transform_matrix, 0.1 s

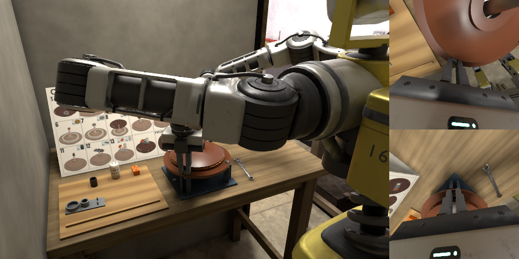R 510 38 91, 0 0 -100, -61 -79 0, 9. L 376 193 90, 0 0 -100, -62 -79 0, 10. Base. Camera -253 493 542, 80 -42 -42, -47 -88 -1
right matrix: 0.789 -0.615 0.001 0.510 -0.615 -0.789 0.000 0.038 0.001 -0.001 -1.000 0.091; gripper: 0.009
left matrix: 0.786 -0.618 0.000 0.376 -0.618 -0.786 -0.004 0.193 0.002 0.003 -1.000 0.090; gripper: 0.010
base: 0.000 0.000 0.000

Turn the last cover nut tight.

right matrix: 0.374 -0.927 0.002 0.508 -0.927 -0.374 -0.001 0.037 0.002 -0.001 -1.000 0.091; gripper: 0.006
left matrix: 0.376 -0.927 -0.002 0.378 -0.927 -0.376 -0.003 0.195 0.002 0.003 -1.000 0.090; gripper: 0.006
